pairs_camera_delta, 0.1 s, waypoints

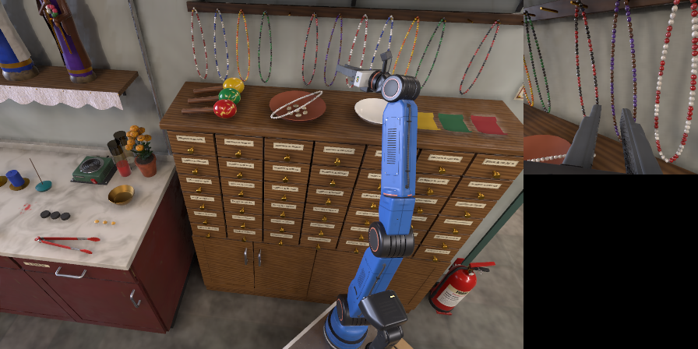R 304 -397 1162, -45 -49 74, 89 -15 43, 27. Camera 2055, 0 -72 -69

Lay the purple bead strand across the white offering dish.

position x=+20 y=-15 z=+16 rotation rx=+8.8 ry=+3.7 rz=-5.4
